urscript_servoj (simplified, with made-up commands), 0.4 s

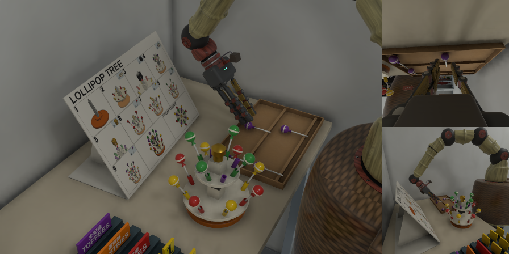R joints 15 52 29 62 -16 77 -14, 516 -205 60, -66 -11 -74, 16 -99 0, 32. Torso joints 334. Base. Camera -51 712 788, 53 -61 -59, -76 -65 0
servoj([0.2570, 0.9068, 0.5105, 1.0791, -0.2838, 1.3359, -0.2508])
rq_move(193)
set_torso([0.334])
set_base([0.000, 0.000, 0.0000])

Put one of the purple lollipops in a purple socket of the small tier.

servoj([0.2511, 0.9061, 0.5197, 1.0856, -0.2980, 1.3091, -0.2633])
set_base([0.000, 0.000, 0.0001])
